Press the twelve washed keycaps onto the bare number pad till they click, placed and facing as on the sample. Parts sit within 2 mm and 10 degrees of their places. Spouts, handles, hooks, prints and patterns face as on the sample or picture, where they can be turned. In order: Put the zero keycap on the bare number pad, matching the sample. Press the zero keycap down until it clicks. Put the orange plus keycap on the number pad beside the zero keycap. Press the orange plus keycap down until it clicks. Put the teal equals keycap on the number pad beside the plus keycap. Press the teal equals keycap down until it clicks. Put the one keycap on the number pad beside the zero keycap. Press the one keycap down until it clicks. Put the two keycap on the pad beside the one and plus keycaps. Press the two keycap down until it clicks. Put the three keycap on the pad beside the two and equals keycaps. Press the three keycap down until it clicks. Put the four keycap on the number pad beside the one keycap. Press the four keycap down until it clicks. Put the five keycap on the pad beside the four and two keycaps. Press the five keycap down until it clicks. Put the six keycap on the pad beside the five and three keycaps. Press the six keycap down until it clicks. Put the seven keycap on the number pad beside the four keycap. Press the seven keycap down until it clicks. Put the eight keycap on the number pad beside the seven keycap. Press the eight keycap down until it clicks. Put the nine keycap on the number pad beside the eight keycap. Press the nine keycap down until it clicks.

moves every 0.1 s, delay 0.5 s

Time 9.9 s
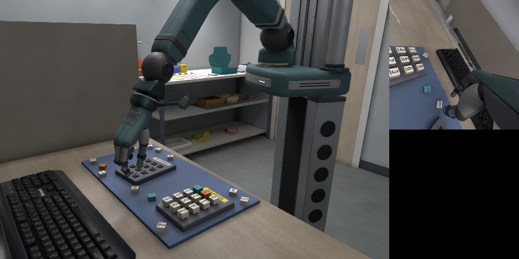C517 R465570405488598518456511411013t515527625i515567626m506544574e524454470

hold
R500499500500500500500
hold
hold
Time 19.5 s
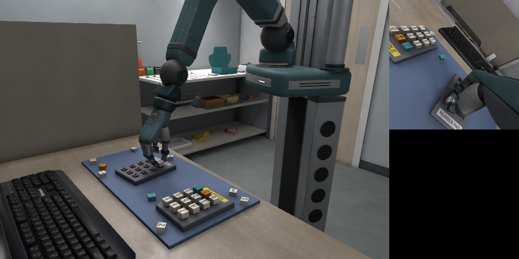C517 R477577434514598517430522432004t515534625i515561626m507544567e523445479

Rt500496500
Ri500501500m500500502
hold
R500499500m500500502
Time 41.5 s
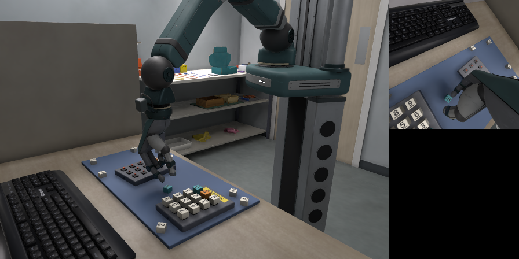C517 R484574408546580461440560553014t515526624i515567625m507543574e524458467

R503501498521538501500
R503502498520532503500
R502503499517526503500
R501505499512517503500
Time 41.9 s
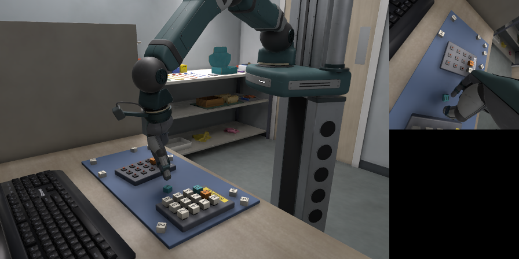C517 R484575408524588458496544590014t515526624i515567625m507543574e524468462

R500507500507510502500
R500509500503505501500
R500511500
R499509500
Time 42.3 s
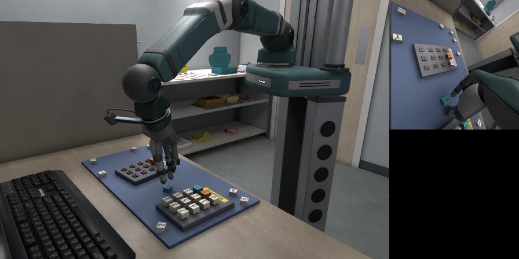C517 R484576407506597475536521591014t515526624i515567625m507543574e524480458

R499507501
R500503500
hold
R500500500
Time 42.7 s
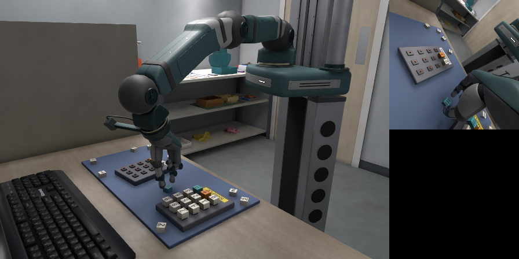C517 R484579408501599484548513587014t515526624i515567625m507543574e524492456

hold
hold
hold
R501500500499499500500t500505500i500495500
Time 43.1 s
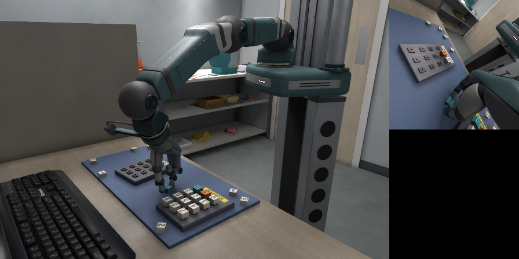C517 R484581408501599484548513587014t515526624i515567625m507543574e524495456

R501501500
Ri500495500
Rt500504500i501495500
R500500500t500504500i501495500
R500499500500501500500t500501500i501494500
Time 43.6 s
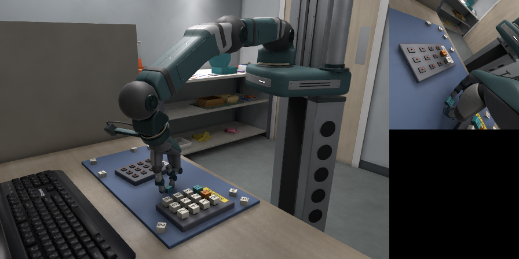C517 R484581408501599484548514587014t515526624i515567625m507543574e524494456

R500497500t500502499i500496499
R500494500t501505498i501495498m500500497
R500491500500500500500
R500488501t501508498i501494498m500500497
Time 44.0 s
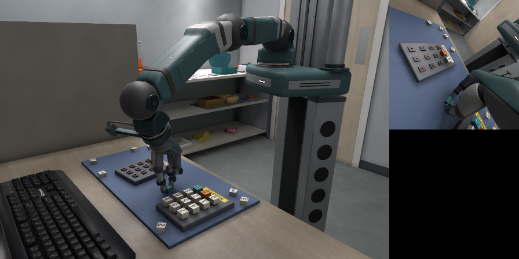C517 R484582408501599483547514587006t515531624i515562626m507543574e524494456

R499482502498497499500m500500497
R498478505495493498500t500507499m500500497
R495482509490486496500
R493489514486478495500m500500497
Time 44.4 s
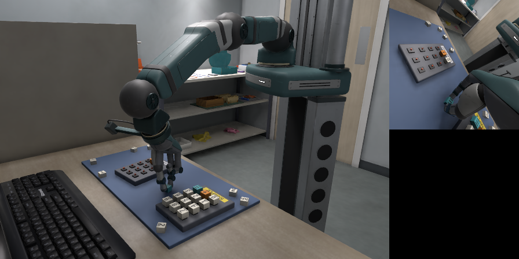C517 R484580408501599484548514587005t515531624i516560626m507544572e524492456

R490494517481470495500
R489496520479463496500
R488497521479460498500
R488498520481458500500
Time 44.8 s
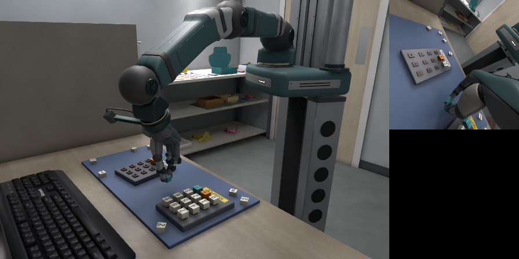C517 R484572409504598479541518589005t515532624i516560625m507544569e523479459

R489499519482457502500
R490499518484456505500
R490499517486456507500
R490499517488455509500
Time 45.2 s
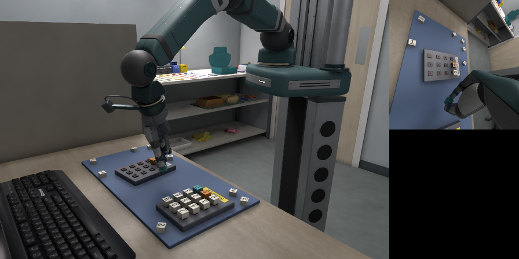C517 R480570416525588459500542591005t515532624i516560625m507544566e521462468

R490500517491454511500t502506499
R491500516493453513500
R491501516495453514500
R492501516498453516500
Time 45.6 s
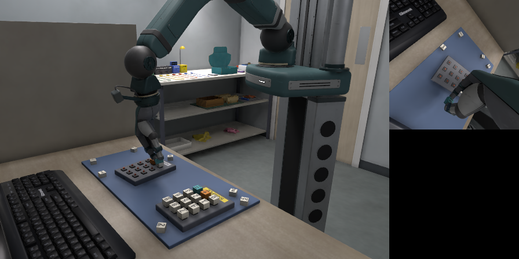C517 R476569424548579462448560561005t515532624i516560625m507544566e520453476

R493501517500453518500
R494502516502454519500
R496503514503460518500
R497505512504468515500
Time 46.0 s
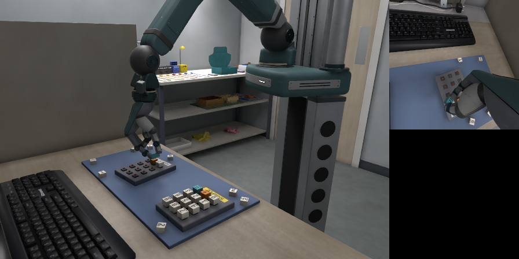C517 R472569432552584487415553505005t516532625i516560625m507544566e519447481

R498507508503479511500
R498509505502487507500
R499506503
hold
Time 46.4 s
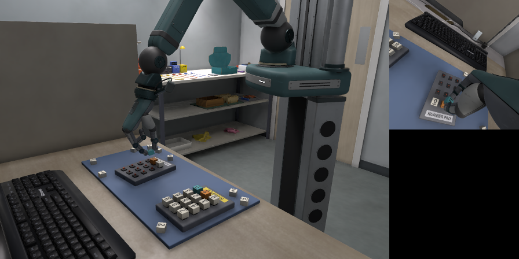C517 R469571439527595515421531447005t516532625i516560625m507544566e521444484

R500500500500500500500
hold
R500500500
hold
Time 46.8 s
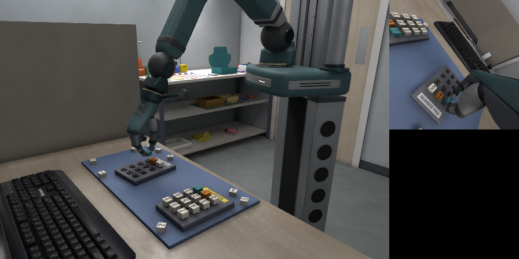C517 R467574443508597524435523428005t516532625i516560625m507544566e520444484

hold
R500502500501498500500
R499504499501497500500
R499505499
R500506500
R500506500500500500500
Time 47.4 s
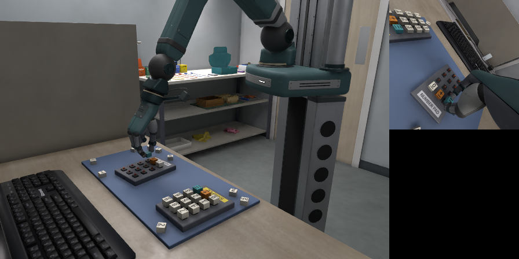C517 R467574443507597524435523427005t516532625i516560625m507544566e520444484

R500505500
hold
Ri500496499
hold
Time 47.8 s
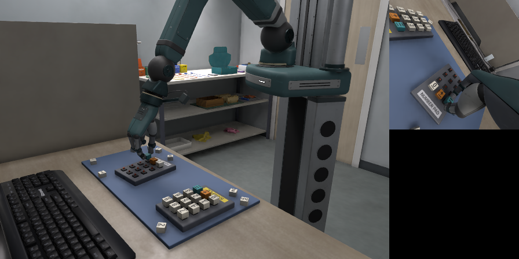C517 R467576443507597525437524426005t516532625i516560625m507544566e519446484

hold
Rt500504499i500498500
Rt500499500i500499500
Rt500498500i500502500
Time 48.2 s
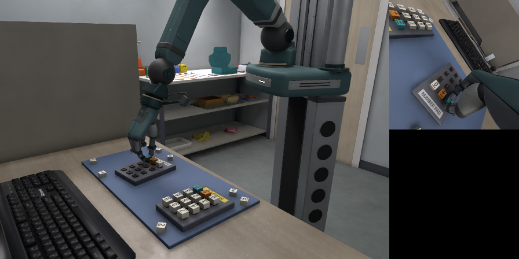C517 R467577443507597525437524426005t516531625i516559625m507544566e519446483

Rt500496500i500504500
Rt500497500i499505500
hold
Ri500502500m500500502
hold
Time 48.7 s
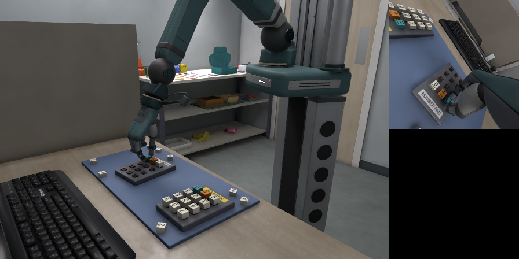C517 R467577443507597525437524426007t515530625i516559626m507544566e519446483

Rm500500502
Rm500500502
R500499500
R500497500t500500499
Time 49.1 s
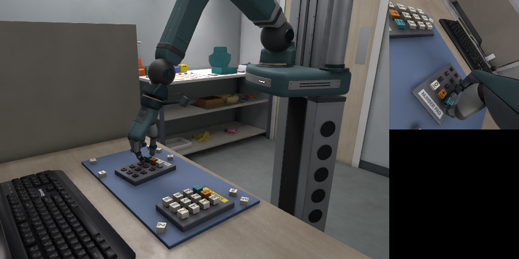C517 R467577443507597525437524426012t515527625i515564626m507544567e519446483

R500494500
R500491500t500501500m499500502
R500492500t500501500
Rt500502500m500500502
Rm500500502
Rm500500502
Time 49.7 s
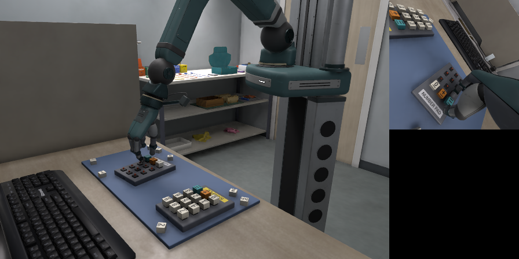C517 R467576443507597525437524426013t515527625i516565626m507544569e519446484

Rm500500502
R499499499498501502500m500500502
R496499497494502506500
R493500495491503509500
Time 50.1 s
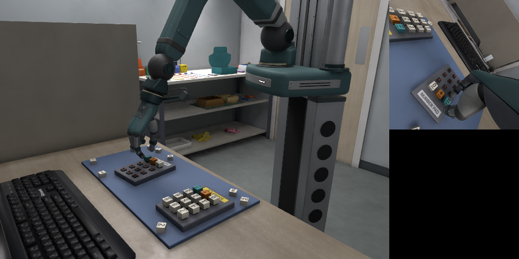C517 R467574443507597525437524426011t515528625i516565626m506543572e520444484

R492501494490504510500
R494503496492503507500
R497507498
R499510500499500501500
R500514501
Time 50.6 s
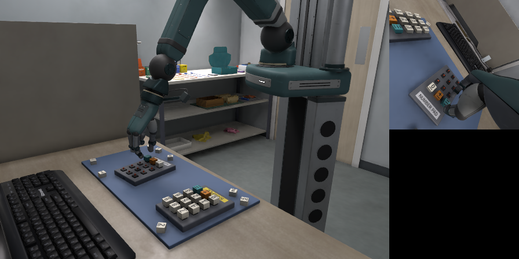C517 R465573442502598520434516426011t515528625i516565626m506543574e520444484

R500517501500500500500
R501518501t500502500
R501515501
R501509501t501502500
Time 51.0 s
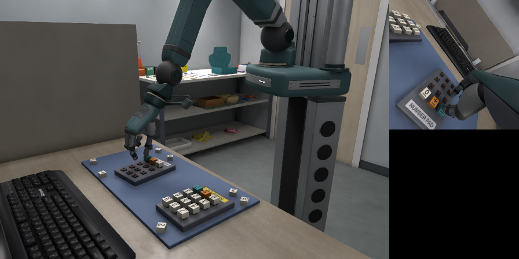C517 R463575440494599511431504428012t515527625i516565626m506543574e519445484

R501503501t501502501
R500496500
R500493499
hold
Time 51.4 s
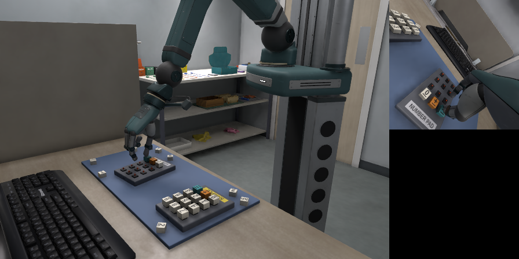C517 R463575440494599511431504428012t515528624i516565626m506543574e519446484

R501498500t500499500
hold
hold
hold
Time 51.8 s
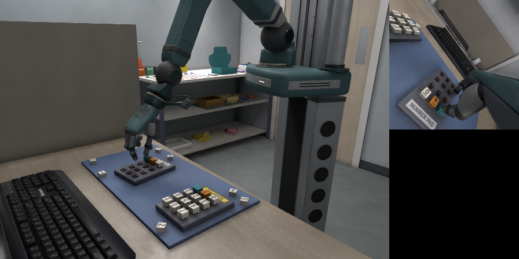C517 R463574440494599511431504428010t515529625i516565626m506543574e520444484

R498498500498503499500t500497500i500503500
R495496499496507498500
R490495497491513497500
R485497495487519496500
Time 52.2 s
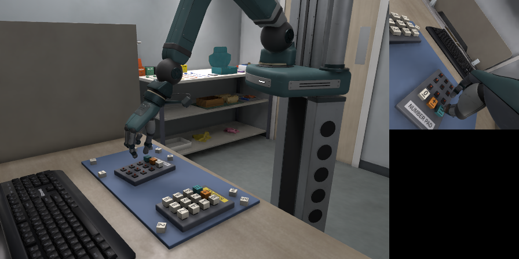C517 R463573440494599511431504428010t515529625i516565626m506543574e520444484

R480499493482526494500
R476499492478530492500
R475500493476531491500
R475501493475531491500
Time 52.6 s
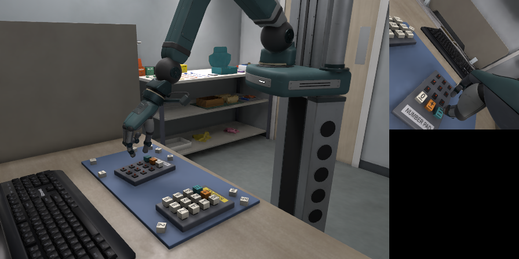C517 R462572439496600507426502433014t515526625i516567626m506543574e520444485

R476502493474530491500
R476503493474528492500
R479504494477524493500
R484507496481519493500
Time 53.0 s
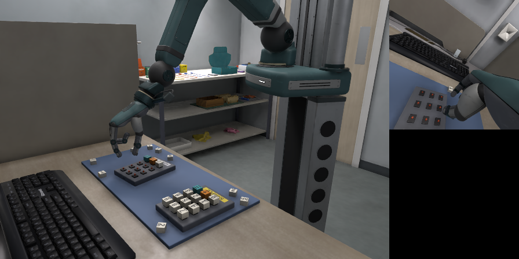C517 R453571435504598479406496467015t515526625i516568626m506543574e517446485

R489514497487513495500
R493520498492508498500
R497520500496504499500
R499515501
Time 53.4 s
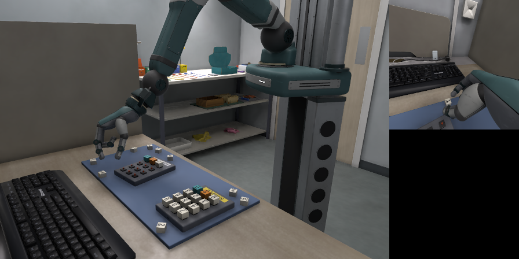C517 R442572430498581442401506512015t515526625i516568626m506543574e512454485

R500511501
R499507500
R500504500
hold
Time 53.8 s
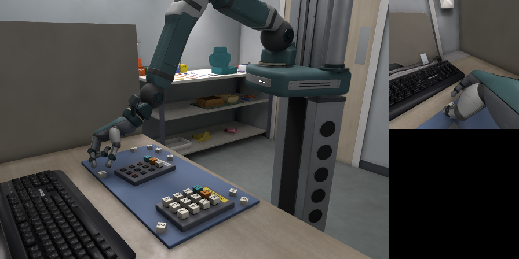C517 R439578428493573432404514524015t515526625i516568626m506543574e509460483

hold
hold
hold
R500500500501499500500t500508500i500494500
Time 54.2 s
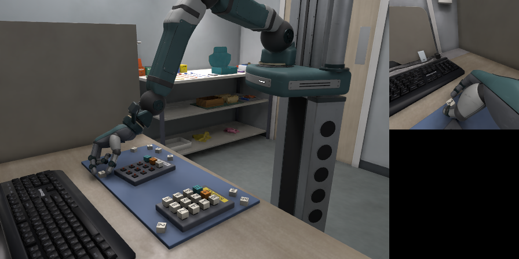C517 R438582428493573432404514525015t515526625i516568626m506543574e507465482

hold
Ri500494500
R500500500501499500500t500506500i500494500
R499500499507495499500t500504499i500496499m500500499
R498499497516488497500m500500498
R497498495524479497500m500500497
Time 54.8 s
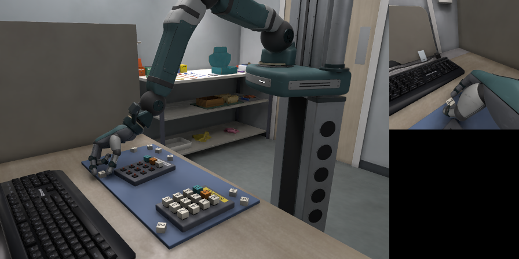C517 R439582428493573432404514524013t515527625i516567626m506543574e507465482

R497498495528472498500
R498498495527468500500
R499498495525466502500
R500499495522465505500
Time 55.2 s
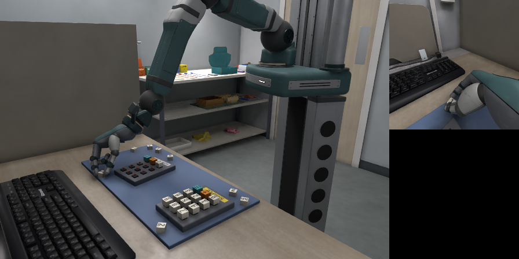C517 R438582428496576435403513522005t515532626i515562626m506543574e507464482

R501499495519464507500
R502499495517464509500
R503500495516464511500
R504501497515463513500
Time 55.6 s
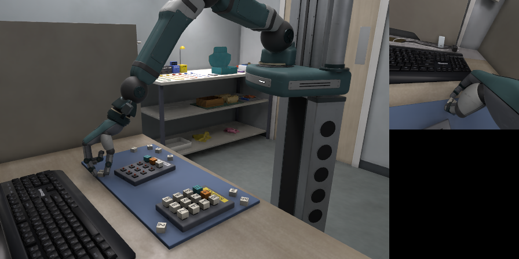C517 R438582427517595475402513484005t515533625i515562626m506543572e508465481

R504500498513465515500
R504500498510471514500
R504501499507479511500
R502501500504489506500
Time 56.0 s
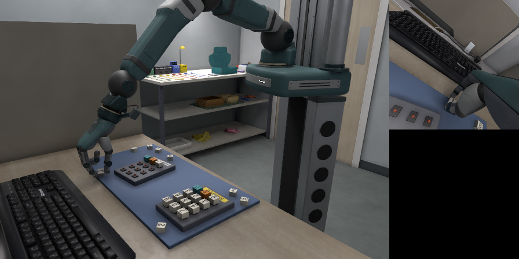C517 R438582427509599510421514440005t515533625i515562626m506543571e509467479

hold
R500499500
hold
R500500500500500500500t500502499i500498499m500500499
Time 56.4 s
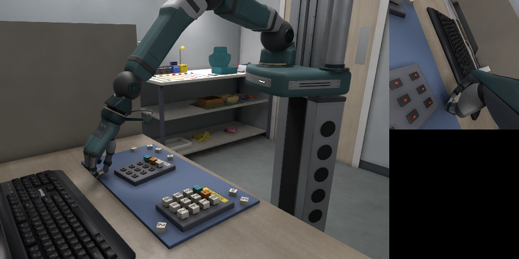C517 R439582426484595525450514414005t515533625i515562626m506543571e510466478

R500500500500499501500t500501500i500499500
Rt500499500i500501500m500500501
R500499500500500500500t500497500i500503500m500500501
R499499500499502499500t500495500i500505500
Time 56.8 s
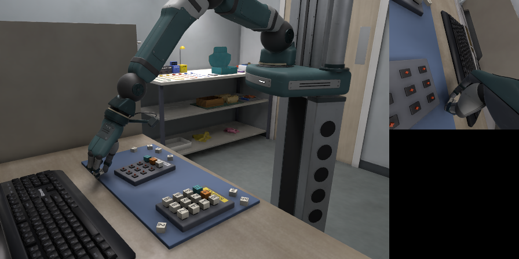C517 R439582427476593526458515410005t515533625i515562626m506543571e511465477

R497499501497508496500t500494500i500506500m500500501
R494499503495515492500i499503500m500500502
R493499503492524488500i500501500
R494499502489531486500t500500499
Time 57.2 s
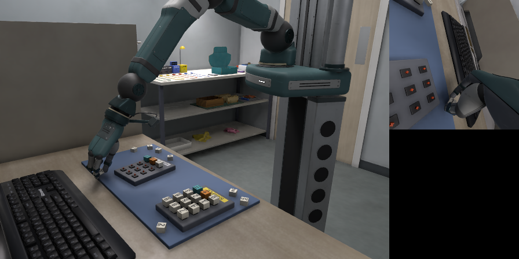C517 R439582426475593526459514410006t515532625i515562626m506544571e511465477

R497500502490528488500
R498500502492520492500
R499500501496511496500
R500500501
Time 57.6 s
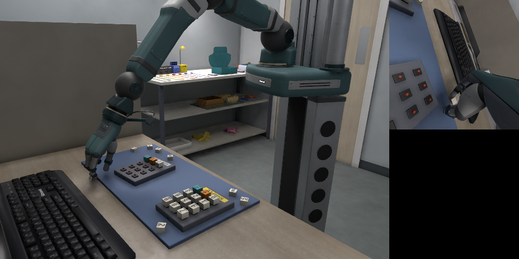C517 R438581427487596524446513417015t515526625i515568626m507544573e509466478

hold
hold
hold
R500498500
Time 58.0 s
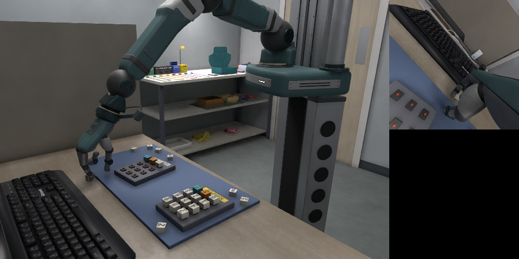C517 R437581427508599513423514437015t515526624i515568626m507544574e508467479

R500496500
R499494500500498501500
R497493499502495502500
R492494497505488504500
R488497495508482506500
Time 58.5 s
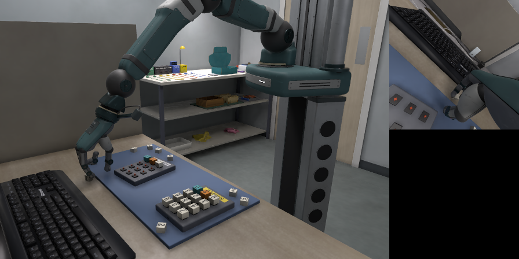C517 R437581427509599512422514440015t515526624i515568626m507544574e508467479

R487500495509479507500
R488502495508481507500
R492506497506487504500
R496509499503494502500
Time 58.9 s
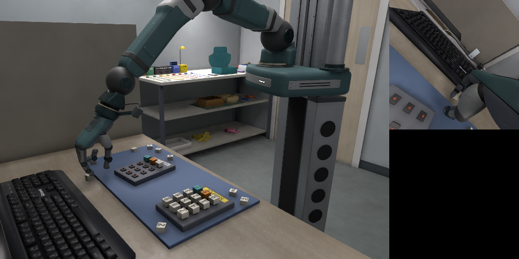C517 R436579427506599514425514436015t515526624i515568626m507544574e508467479

R499510500
R500507500
R500504500
hold
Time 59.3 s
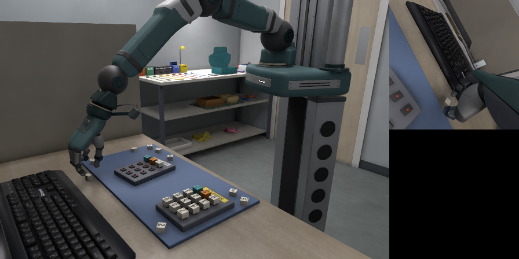C517 R431579426493597525442516420015t515526624i515568626m507544574e507471478

hold
hold
hold
R500500500500499500500t500504501i500494500
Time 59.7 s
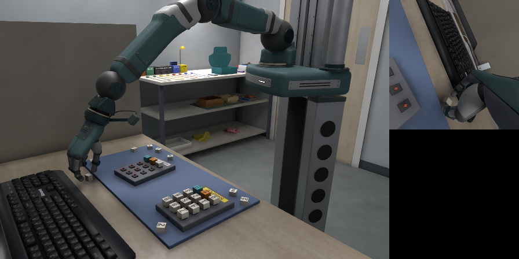C517 R430582425490596527446518418015t515526624i515568626m507544574e507474478

R500501500
Rt500504500i500493499
Rt500506500i500493500
Rt500506500
Rt500505500i501495500
Rt501502499
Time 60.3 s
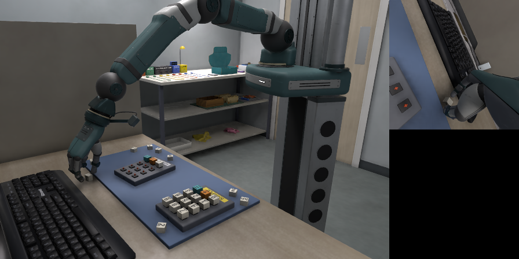C517 R430583425490596527446518418012t515528625i515565626m507544574e507475478

R500499500t501505498i501493498m500500498
R500496501m500500497
R500492501t500507498i501492497m500500497
R500487500i501493498m500500497
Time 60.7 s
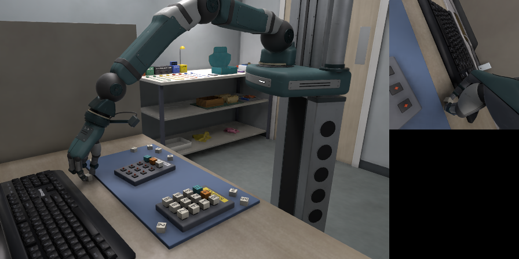C517 R430583425490596527446518418003t515533625i516559626m507544574e507475478

R500484500500501500500
R503485500499504498500m500500497
R506488500498508495500
R511491499497514490500
